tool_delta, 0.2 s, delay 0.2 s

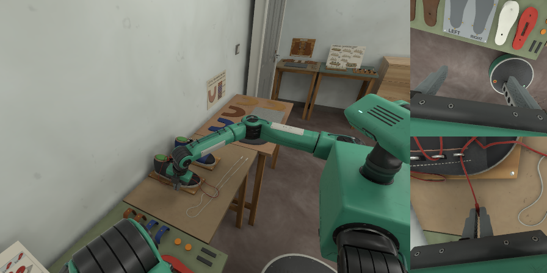R -150 741 702, -22 97 10, 91 24 -34, 6. L -102 449 118, 0 100 0, 40 0 91, 110. Base. Camera 817, -1 54 84, 100 2 0

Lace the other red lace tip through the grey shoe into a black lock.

R420533527475494479495 L500499501 B500500500
